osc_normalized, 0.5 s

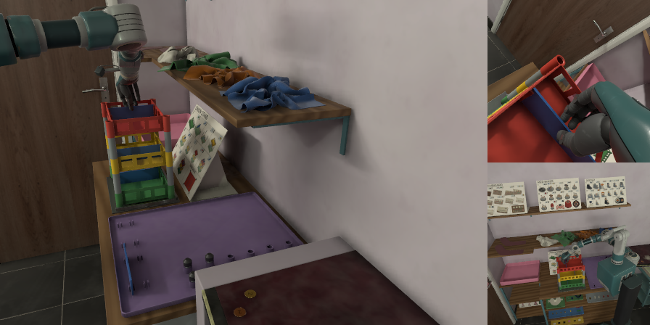R 578 153 328, 18 -1 -98, 14 99 1, 9, tips 15 34 125, 21 59 125, 3 57 125, -12 54 121, -28 55 109. Base. Camera -66 -1144 679, 64 67 -38, 73 -69 1

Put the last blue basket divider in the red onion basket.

[-0.101, -0.199, 0.211, 0.000, 0.001, -0.006, 0.41, 0.000, -0.021, 0.000, 0.000, 0.019, 0.000, 0.006, 0.037, -0.001, 0.000, 0.053, 0.000, 0.005, 0.050, 0.001, 0.000, 0.000, 0.000]
